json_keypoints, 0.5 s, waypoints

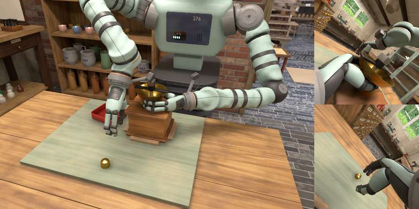R 617 -106 116, -1 -5 -100, 100 0 -1, 40, tips 12 13 105, 19 65 106, 5 65 106. L 464 -56 135, -9 -100 -1, -100 9 0, 50, tips 13 -9 105, 17 -69 105, 4 -74 105. Base. Camera 1073 136 488, -83 -23 -51, -27 96 2
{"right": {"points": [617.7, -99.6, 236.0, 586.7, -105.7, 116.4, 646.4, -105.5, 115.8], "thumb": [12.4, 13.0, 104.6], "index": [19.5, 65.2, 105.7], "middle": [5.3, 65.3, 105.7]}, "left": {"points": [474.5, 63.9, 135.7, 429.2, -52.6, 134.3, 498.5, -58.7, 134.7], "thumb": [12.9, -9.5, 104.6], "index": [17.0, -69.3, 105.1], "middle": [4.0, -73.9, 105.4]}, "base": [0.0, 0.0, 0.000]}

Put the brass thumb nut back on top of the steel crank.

{"right": {"points": [671.7, -123.6, 187.9, 642.1, -124.7, 67.9, 701.7, -124.6, 68.0], "thumb": [12.6, 12.4, 104.6]}, "left": {"points": [474.4, 63.1, 135.5, 436.7, -54.0, 134.6, 490.8, -58.8, 135.1], "thumb": [12.9, -16.4, 104.0], "index": [18.8, -66.4, 105.1], "middle": [2.8, -69.2, 105.0]}, "base": [0.0, -0.1, 0.000]}
